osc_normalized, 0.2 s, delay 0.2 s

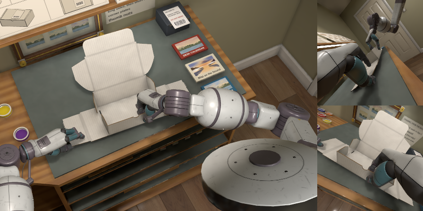R 648 -5 897, -1 16 -99, 100 4 0, 0, tips 22 49 152, 30 67 154, 6 65 154. L 681 266 869, 13 -64 -76, -3 76 -64, 24, tips 21 -27 153, 22 -88 155, 9 -55 93. Base. Camera -50 345 2261, 45 -26 -85, -46 -89 3

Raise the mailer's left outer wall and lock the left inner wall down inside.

[0.000, -0.002, -0.060, -0.052, -0.005, -0.002, 1.00, 0.000, 0.000, 0.000, 0.000, 0.000, 0.000, 0.000, 0.000, 0.000, 0.013, -0.010, 0.007, 0.010, -0.002, 0.000, 0.60, 0.000, 0.000, 0.000, 0.000, 0.000, 0.000, 0.000, 0.000, 0.000, 0.000, 0.000, 0.000]
